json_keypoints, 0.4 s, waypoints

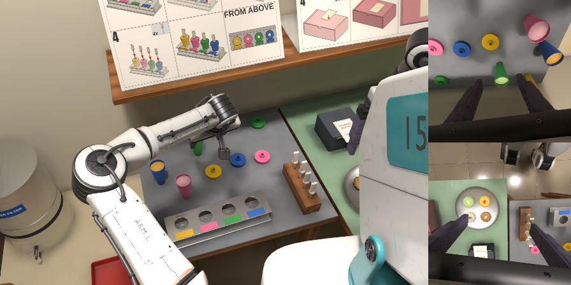R 422 -177 285, 0 0 -100, 0 100 0, 128. L 605 224 159, 47 15 -87, -30 95 1, 70. Base. Camera -87 225 932, 66 -2 -75, -9 -99 -5
{"right": {"points": [421.6, -177.5, 404.7, 421.7, -251.5, 284.7, 421.8, -103.5, 284.7]}, "left": {"points": [547.9, 205.4, 262.9, 590.8, 267.0, 159.0, 618.2, 180.9, 158.6]}, "base": [0.0, 0.0, 0.000]}

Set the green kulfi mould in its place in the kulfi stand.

{"right": {"points": [421.7, -177.4, 404.7, 421.7, -251.4, 284.7, 421.8, -103.4, 284.7]}, "left": {"points": [612.2, 224.6, 202.9, 657.9, 289.1, 102.0, 689.4, 204.4, 102.6]}, "base": [-0.2, 0.0, 0.000]}
